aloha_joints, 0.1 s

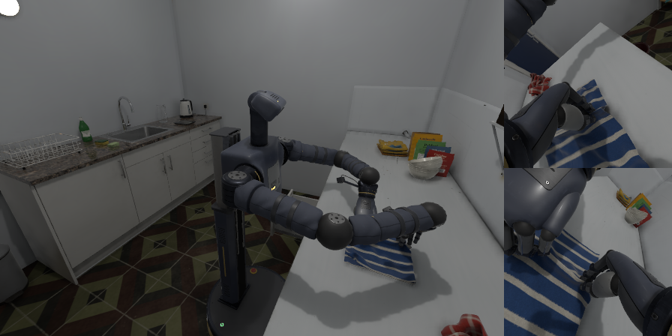R joints 86 14 -87 57 117 -68 -58, 614 15 931, 0 1 -100, -7 100 1, 0, tips 16 37 126, 23 52 126, 7 51 127, -12 47 121, -28 49 109. L joints 74 34 -74 106 90 -64 -18, 465 4 932, 0 -1 -100, -7 100 -1, 0, tips 15 -37 126, 22 -52 126, 3 -52 126, -13 -48 122, -28 -49 109. Torso joints 646. Base. Camera 417 -806 1525, -41 82 -41, 90 44 -1
[1.296, 0.585, -1.291, 1.845, 1.577, -1.119, -0.318, 0.00, 0.015, -0.037, 0.126, 0.022, -0.052, 0.126, 0.003, -0.052, 0.126, -0.013, -0.048, 0.122, -0.028, -0.049, 0.109, 1.506, 0.244, -1.514, 0.987, 2.038, -1.178, -1.007, 0.00, 0.016, 0.037, 0.126, 0.023, 0.052, 0.126, 0.007, 0.051, 0.127, -0.012, 0.047, 0.121, -0.028, 0.049, 0.109, 0.646, 0.000, 0.000, 0.000]

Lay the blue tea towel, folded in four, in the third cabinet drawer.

[1.331, 0.577, -1.278, 1.846, 1.601, -1.154, -0.297, 0.00, 0.019, -0.074, 0.108, 0.019, -0.031, 0.116, 0.005, -0.041, 0.121, -0.013, -0.047, 0.122, -0.028, -0.049, 0.109, 1.551, 0.245, -1.540, 0.991, 2.078, -1.190, -0.995, 0.00, 0.019, 0.074, 0.108, 0.019, 0.034, 0.118, 0.005, 0.038, 0.120, -0.012, 0.047, 0.121, -0.028, 0.049, 0.109, 0.646, 0.000, 0.000, 0.000]
